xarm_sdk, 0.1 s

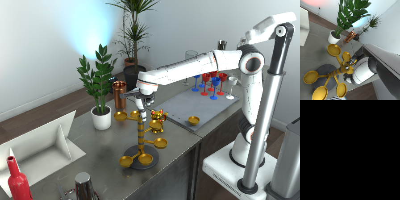R 454 349 277, -2 -10 -100, 91 -41 2, 26, tips 21 34 177, 22 100 178, 9 61 105, -15 58 94, -30 56 84. Base. Camera -532 1072 1115, 67 -52 -53, -61 -79 0
arm.set_servo_cartesian([453.7, 349.5, 276.9, 179.0, 5.6, 65.7])
arm.set_gripper_position(159)
arm.move_thumb(21.4, 33.7, 176.7)
arm.move_index(21.6, 99.6, 178.4)
arm.move_middle(8.8, 61.4, 104.6)
arm.move_ring(-14.5, 57.6, 93.7)
arm.move_little(-30.1, 55.7, 84.4)
base.move(0.0, 0.0, 0.0)

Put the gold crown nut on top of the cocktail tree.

arm.set_servo_cartesian([445.3, 317.1, 295.7, 179.2, 4.3, 67.0])
arm.move_thumb(21.4, 33.8, 176.7)
arm.move_index(21.7, 99.5, 178.6)
arm.move_middle(8.8, 62.0, 104.6)
arm.move_ring(-14.6, 57.6, 93.1)
arm.move_little(-29.7, 55.8, 84.2)
base.move(-0.1, 0.0, 0.0)
